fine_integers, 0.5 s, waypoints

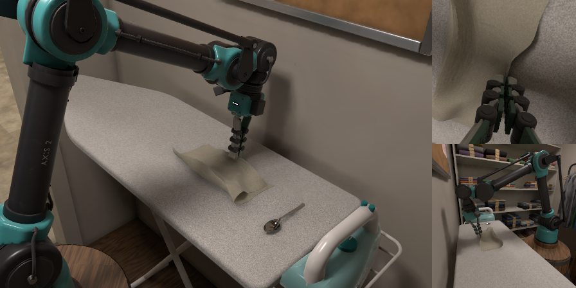R 621 345 922, -17 -20 -97, 62 74 -26, 2. Camera 602 -586 1569, -3 83 -56, 100 4 0
62071,34550,92151,-10377,-28460,3782,162

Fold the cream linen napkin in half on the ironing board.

62114,34390,92253,-10379,-28454,3770,4176
